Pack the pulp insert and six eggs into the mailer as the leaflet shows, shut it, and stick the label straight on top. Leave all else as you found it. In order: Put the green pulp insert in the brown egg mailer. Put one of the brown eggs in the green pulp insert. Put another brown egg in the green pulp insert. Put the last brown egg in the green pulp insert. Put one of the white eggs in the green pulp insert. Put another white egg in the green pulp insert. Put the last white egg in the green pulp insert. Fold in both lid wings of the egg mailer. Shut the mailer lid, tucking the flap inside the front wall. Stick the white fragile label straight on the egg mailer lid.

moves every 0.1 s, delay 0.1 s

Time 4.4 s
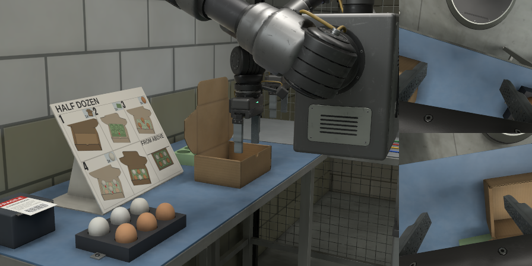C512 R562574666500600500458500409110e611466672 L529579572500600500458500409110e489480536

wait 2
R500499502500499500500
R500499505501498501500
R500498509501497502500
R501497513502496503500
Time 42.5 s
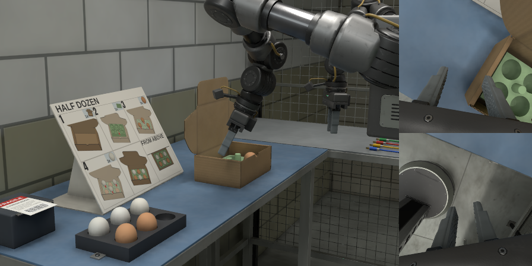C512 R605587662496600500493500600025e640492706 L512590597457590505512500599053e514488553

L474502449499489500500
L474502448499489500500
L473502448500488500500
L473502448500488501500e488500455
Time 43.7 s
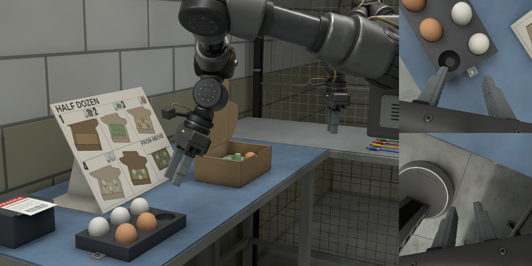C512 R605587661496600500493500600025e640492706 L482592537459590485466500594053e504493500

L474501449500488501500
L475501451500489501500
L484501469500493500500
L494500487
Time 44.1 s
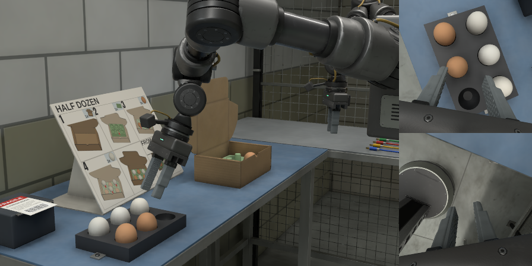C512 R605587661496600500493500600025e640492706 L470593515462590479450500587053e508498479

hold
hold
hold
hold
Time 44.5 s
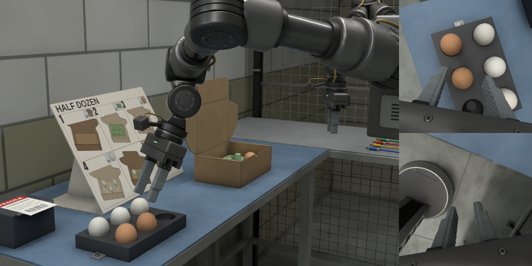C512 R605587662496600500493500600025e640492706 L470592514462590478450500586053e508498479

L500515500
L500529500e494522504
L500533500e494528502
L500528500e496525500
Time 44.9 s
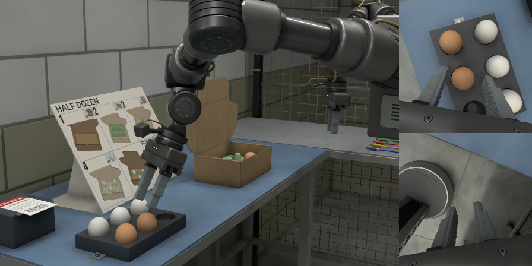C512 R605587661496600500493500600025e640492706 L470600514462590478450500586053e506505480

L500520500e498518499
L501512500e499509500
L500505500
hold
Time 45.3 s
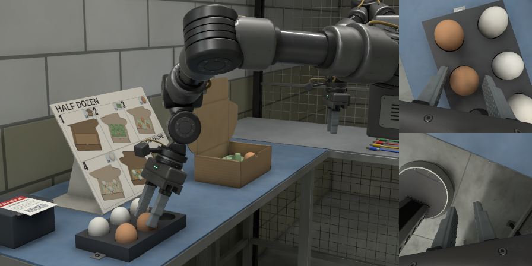C512 R605587661497600500493499600025e640492706 L470607513462590478450500586053e505509481

hold
L500500500500500500488
hold
hold
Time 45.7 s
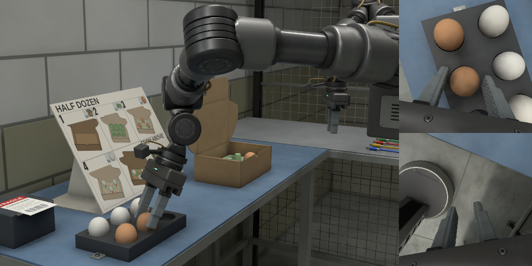C512 R605587661497600500493500600025e640492706 L470607513462590478450500586044e505509481

hold
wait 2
L501489500
L501477500
L500467500
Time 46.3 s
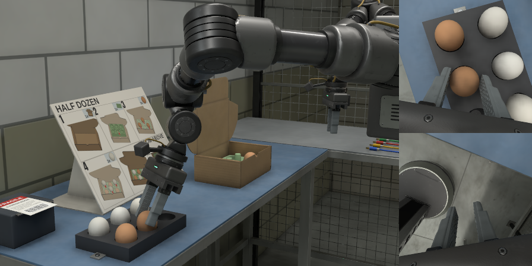C512 R605587661497600500493500600025e640492706 L470603514462590478450500586044e506507480

L502463502500501500500
L506459515500504500500
L512460530500509500500e500473516
L516470543499512500500e497467531
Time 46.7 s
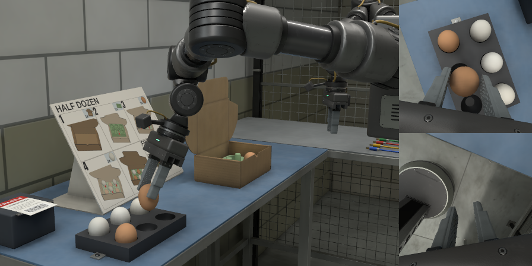C512 R605587661497600500493499600025e640492706 L472588519461590481455499589044e507499480

L519481550499513500500e495471541
L520492554499512500500e493482546
L521497555500512500500e493491547
L521501554500512500500e495493549
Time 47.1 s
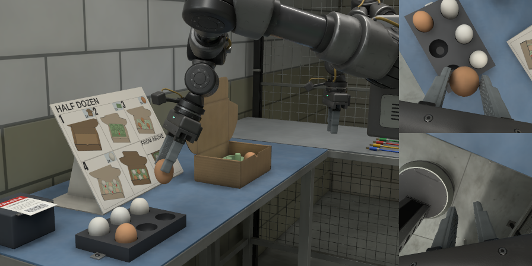C512 R605587662497600500493500600025e640492706 L479583537458590486469500595044e506491493

L521501554500513500500e497494548
L521501555500513500500e499496547
L522501555500513499500e502497548
L522501555500512499500e504498548
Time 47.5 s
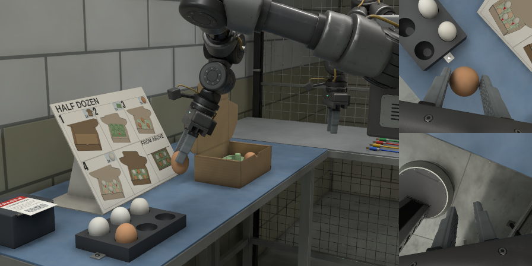C512 R605587661497600500493499600025e640492706 L487583559456590494486500599044e504489512

L521501555500512500500e509492550
L521501555501513500500e514489550
L521500555501513500500e515492547
L522500554500513500500e514499543
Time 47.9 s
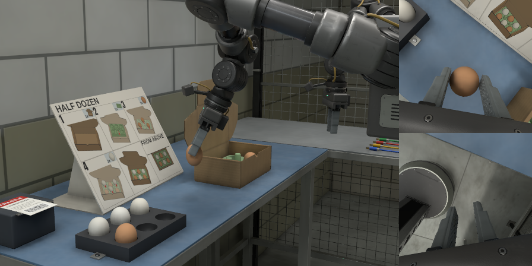C512 R605587662497600500493499600025e640492706 L495584581456590501504500600044e507487533

L522501554500513500500e514503541
L522501554500512500500e516504541
L521500555501512500500e517504538
L522500555501513500500e517507536
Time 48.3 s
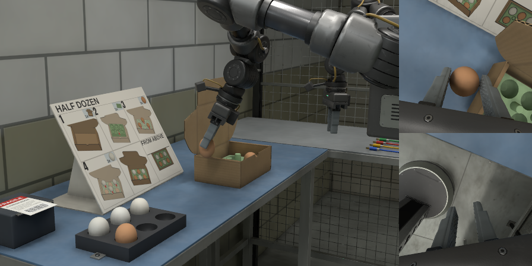C512 R605587662497600500493499600025e640492706 L505584606457590510523500597044e515487554

L522501554500513500500e516511534
L523501554500513500500
L522501554501512500500
L522501555501512500500
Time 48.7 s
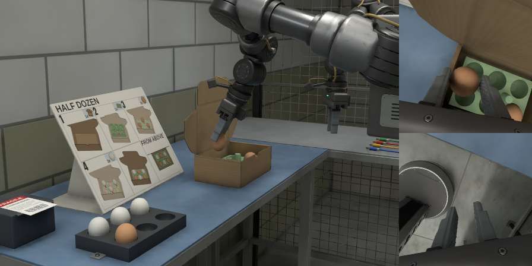C512 R605587662497600500493499600025e640492706 L512585625459590516538501593044e520490565

L521500551500512500500
L514500533500508500500
hold
hold
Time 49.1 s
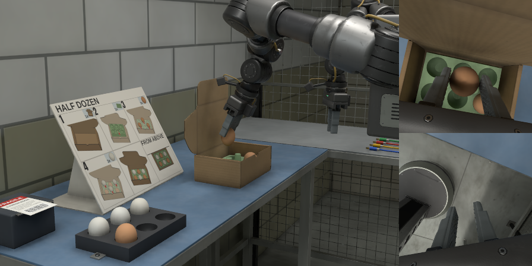C512 R605587662496600500493500600025e640492706 L519585643462590521549501587044e529494577

hold
L499499499
L500502501
L497516503501500501500
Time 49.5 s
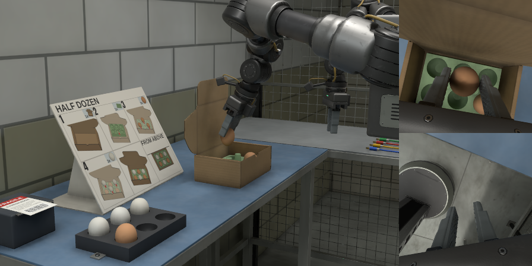C512 R605587661497600500493499600025e640492706 L519585642462590521549500587044e529494577

L493533503
L494545501e499531508
L496547500e500531507
L500534500
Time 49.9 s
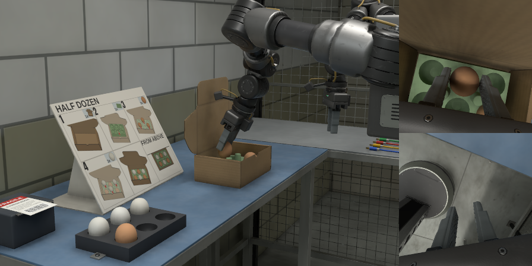C512 R605587661497600500493500600025e640492706 L516601643461590522549500587044e528505579

L501520500
hold
L500502499
hold
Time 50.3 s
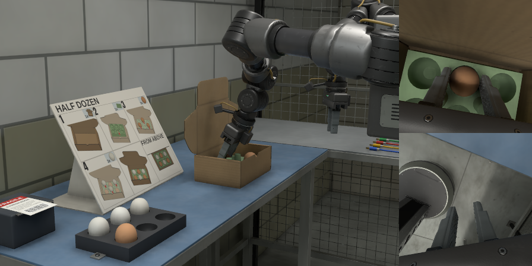C512 R605587662496600500493500600025e640492706 L517606643461589522549500587044e528509580

L500500500
hold
L501500500500500500506
hold
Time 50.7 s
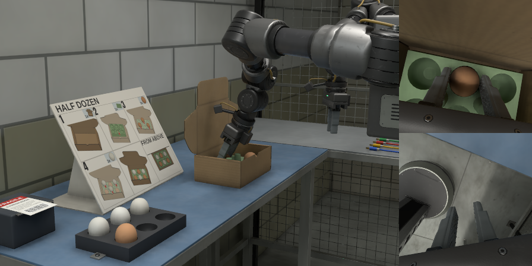C512 R605587662497600500493500600025e640492706 L517606643461589522549500587044e528509580

hold
hold
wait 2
L500480500
L500461499
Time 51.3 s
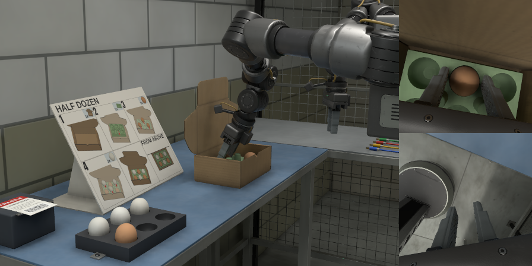C512 R605587662497600500493500600025e640492706 L517606643461589522549500587050e528509580

L502451498
L504458493500499500503
L495473476500493500500
L484491458500487500500e484486477
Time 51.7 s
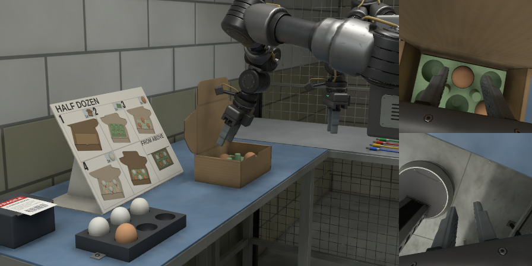C512 R605587661496600500493500600025e640492706 L518588641461589522549500587050e527496575

L476502446500483500500e479492472
L475503444500483500500
L475502443499482500500
L477502444499483499500
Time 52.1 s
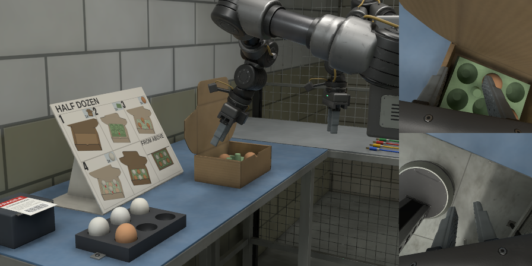C512 R605587662497600500493500600025e640492706 L510588623457589514531499595053e520494566

L477502444500483500500
L477502444500482500500e482497466
L477503444500482500500e485497467
L477502444499482499500e485498464
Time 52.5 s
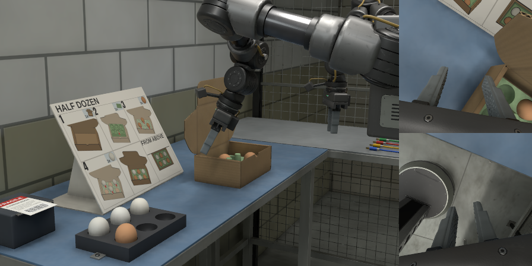C512 R605587662496600500493500600025e640492706 L500589598455589503504499600053e511493549

L478502444499483499500e487498464
L478501444500483500500e491491466
L478502444500483500500e493491466
L478502444500482500500e492496462
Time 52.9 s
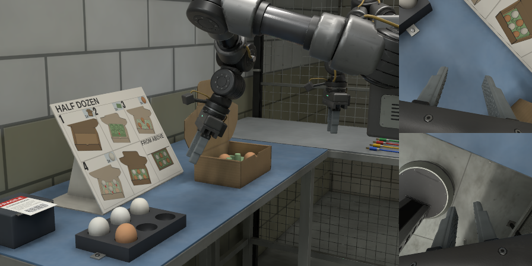C512 R605587662496600500493500600025e640492706 L492590578456590493483499599053e507491538

L478502445500482500500e492501460
L478502445500483500500
L478502445499483500500
L478502444499483500500
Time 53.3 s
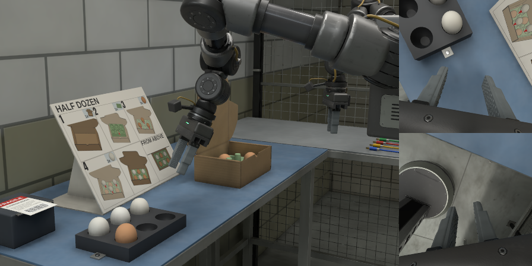C512 R605587662496600500493500600025e640492706 L484591556459590483460499592053e504491522

L478502444500483500500
L478502444500483500500
L478502444500482500500
L479502446500482500500
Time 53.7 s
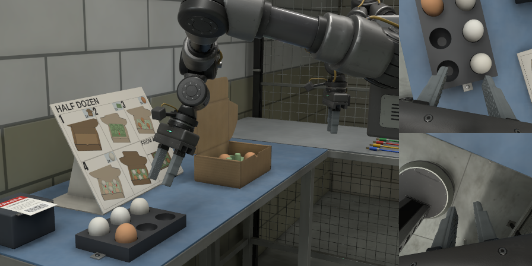C512 R605587661496600500493500600025e640492706 L474592531465590472437499578053e503494500

L479501446500483500500
L479501446500483500500
L479501445500483500500
L481502449500484500500e505507477
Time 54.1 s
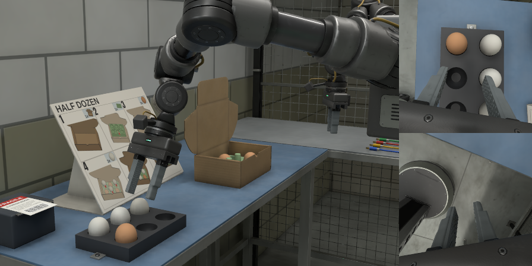C512 R605587662496600500493500600025e640492706 L465592509474590465420500560053e505498486

L488501466500489500500e503504487
L495500487e501501496
Le500499501
hold
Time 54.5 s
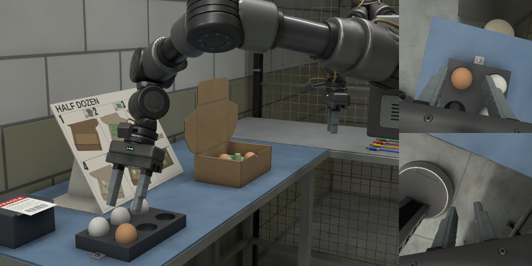C512 R605587661497600500493499600025e640492706 L461593497479590463413500549053e506499482

hold
hold
L500514499
L501527500
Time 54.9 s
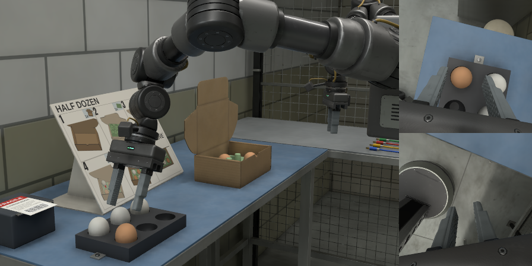C512 R605587662497600500493500600025e640492706 L461593498478590462413500549053e506499483

L502532500e495523502
L500527500e496522501
L500520499
L500512500
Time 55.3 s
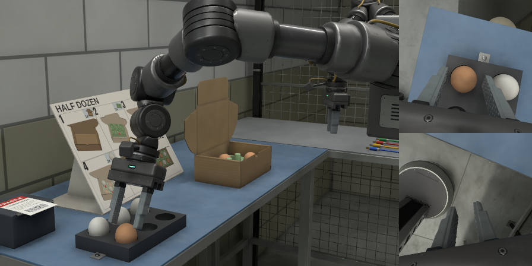C512 R605587662497600500493500600025e640492706 L462604497479590462413500549053e505506484

L501505501
hold
L500500500
L500500500500500500488
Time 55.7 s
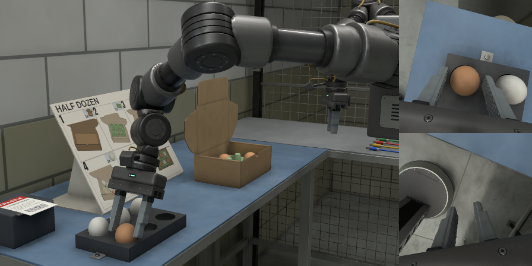C512 R605587662496600500493500600025e640492706 L462607498478590462413500549053e504508484

hold
hold
hold
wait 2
L500489499
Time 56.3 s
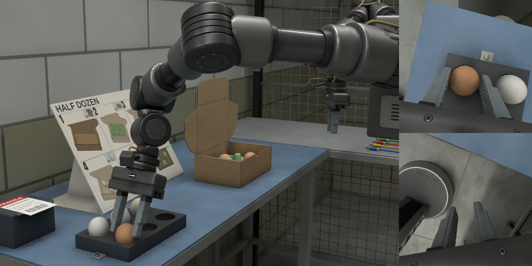C512 R605587662497600500493500600025e640492706 L462607497478590462413500549044e504508484

L500477499
L500467500
L502462503499502500500
L507459515499507500500
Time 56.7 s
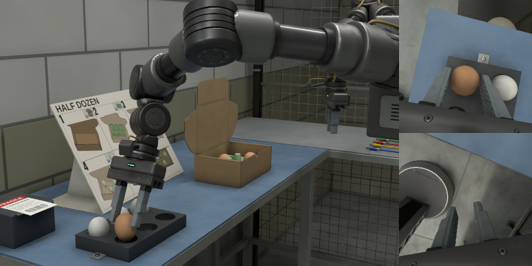C512 R605587661497600500493500600025e640492706 L462600497478590462413500549044e505505482

L514461529500513500500e505475501
L521470541500518500500e502477510
L524481547499519500500e499477521
L525491551499519500500e497479531
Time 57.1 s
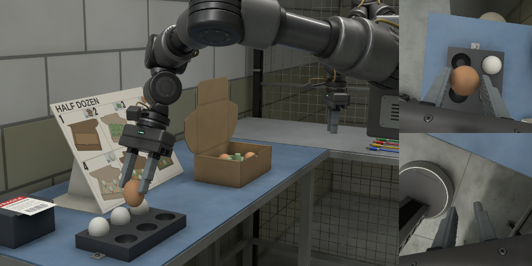C512 R605587661497600500493499600025e640492706 L468584509471590467424499565044e507494485

L526498553500519500500e496484536
L527501553500519499500e496489537
L527501552500519499500e496493538
L527501552500518500500e497494541
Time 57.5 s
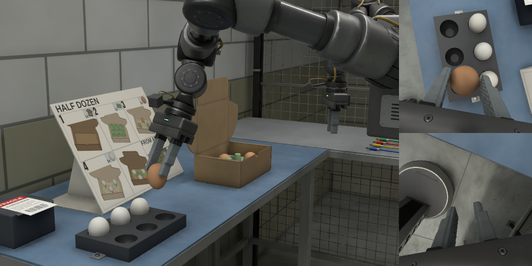C512 R605587662497600500493500600025e640492706 L476583528464590474441500581044e506489496

L528502553500519500500e499494544
L527502553500519499500
L527501553500519499500
L528501553500519500500
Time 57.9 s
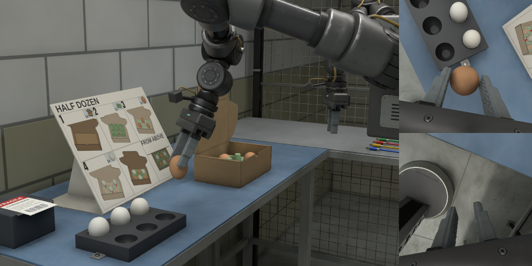C512 R605587662497600500493499600025e640492706 L487583549458590484464500593044e505487513

L528501553500519500500
L527501553501518500500e509497544
L528501553501518499500
L528500552500519500500
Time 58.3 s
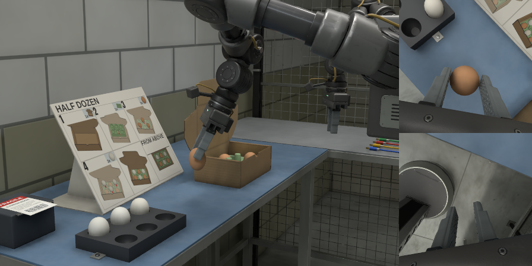C512 R605587662497600500493499600025e640492706 L499584573456590497492500600044e508486535

L528501553500519500500
L528501552500519500500
L528501553500519500500e516501537
L529500553500519500500e517501535
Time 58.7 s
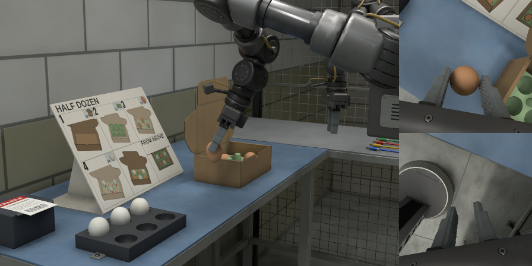C512 R605587662497600500493500600025e640492706 L510584594457590508519501598044e514487551

L528501552501518500500e517503533
L529501552501518500500e517505531
L527501549500518500500e517506529
L518500533500512500500e511502517
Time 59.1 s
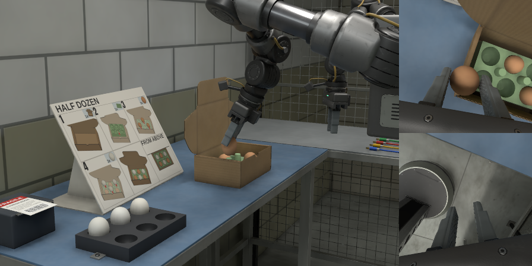C512 R605587662497600500493499600025e640492706 L521585616460590519543501590044e521488565

hold
hold
hold
L500500499
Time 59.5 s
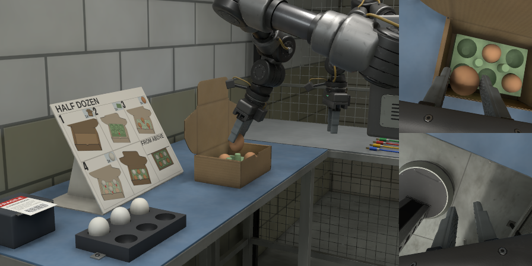C512 R605587662496600500493500600025e640492706 L524585622461590521550501587044e522488566

hold
hold
hold
L496516501500500499500
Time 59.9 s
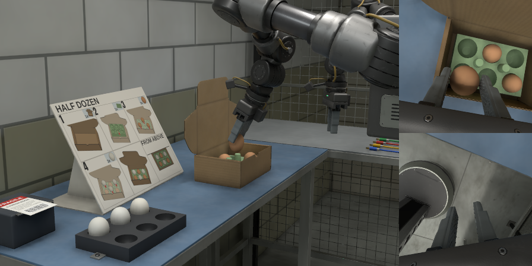C512 R605587662496600500493500600025e640492706 L525585622461590521549501587044e522489566

L493534503500500498500
L493548503499500498500
L497547502
L500535500
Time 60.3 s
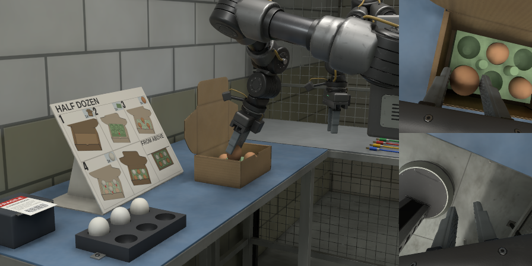C512 R605587661496600500493499600025e640492706 L523596622463591521549500587044e520498568

L501519500
L501506500
L501502499
hold
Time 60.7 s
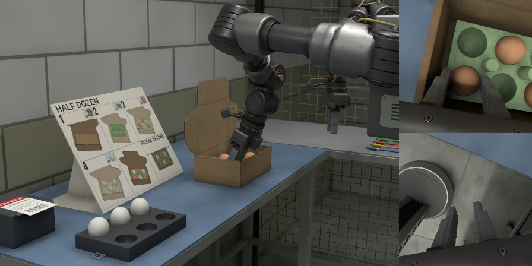C512 R605587662496600500493500600025e640492706 L523606623463591521549500587044e519506570

hold
hold
L500500500500500500506
hold
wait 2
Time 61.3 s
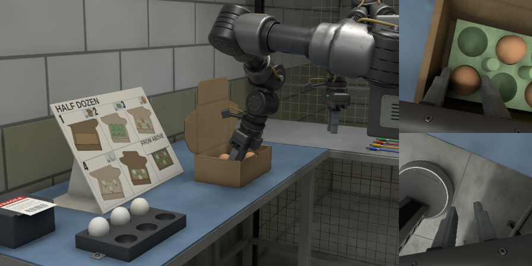C512 R605587662497600500493500600025e640492706 L523606623463591521549500587050e519506570

hold
hold
L500480500
L500461500e502467493
L502451498e504459491
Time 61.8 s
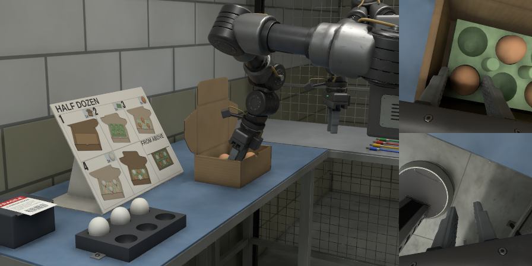C512 R605587662497600500493500600025e640492706 L522602623463591521549500587050e520500568

L504458493500500500503
L491475480500498500500
L475492465500496500500
L465503456500494500500
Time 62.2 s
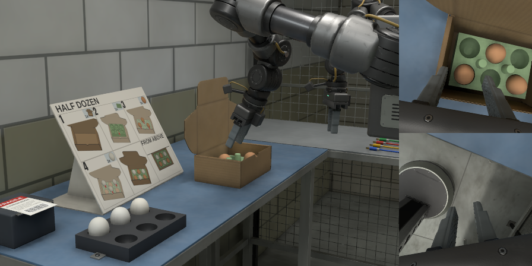C512 R605587662496600500493500600025e640492706 L521588618463590520548500588053e517491560

L464504453500494500500e477499457
L465503453500494500500e479499454
L467502454500494500500e481500453
L466503454500494500500
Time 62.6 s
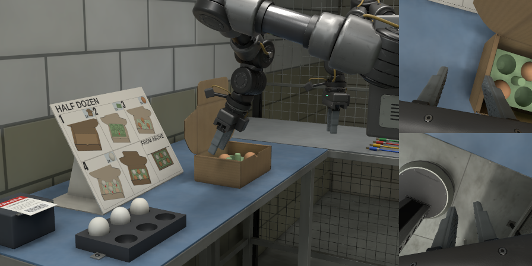C512 R605587661497600500493500600025e640492706 L509589601461590518542500591053e510491547

L466503454500495500500
L465503454500495501500
L465503454500494501500e489514446
L466503454500494500500e492516445
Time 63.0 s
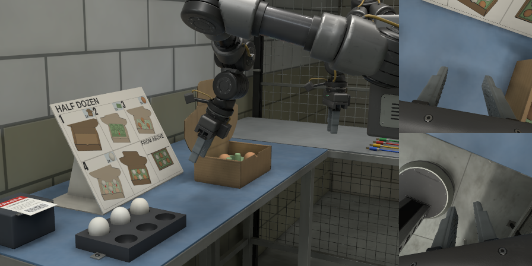C512 R605587662496600500493500600025e640492706 L495590583460590515535499594053e504493526

L466503454500494500500
L466502454500495501500
L466503455500495501500e502514450
L466503455500494500500e504518451
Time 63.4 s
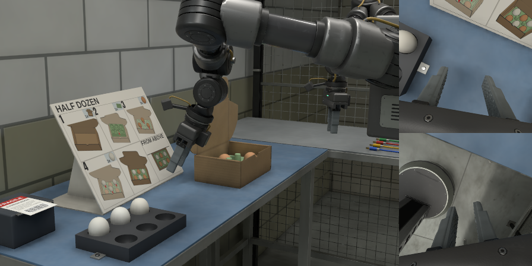C512 R605587661496600500493500600025e640492706 L481591564458590512527500596053e502498504

L466503455500494500500
L466502454500494501500
L468503457500495501500
L480502472
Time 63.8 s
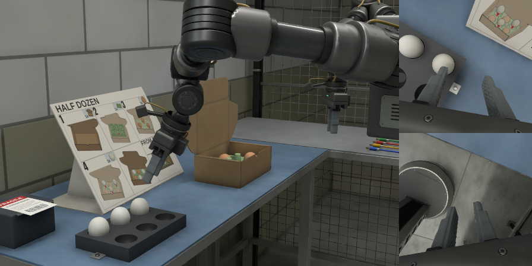C512 R605587661496600500493500600025e640492706 L468592546457590509520500598053e505504485

L492500489
hold
hold
hold
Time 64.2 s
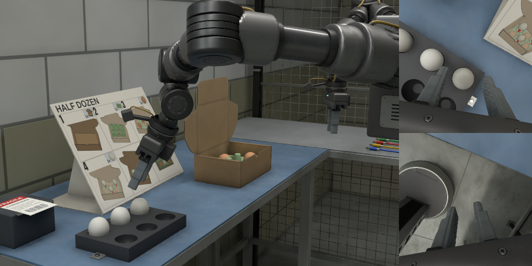C512 R605587662497600500493500600025e640492706 L463593539457590508517500599053e506506479

hold
L500514499500499500500
L501528500
L501533500
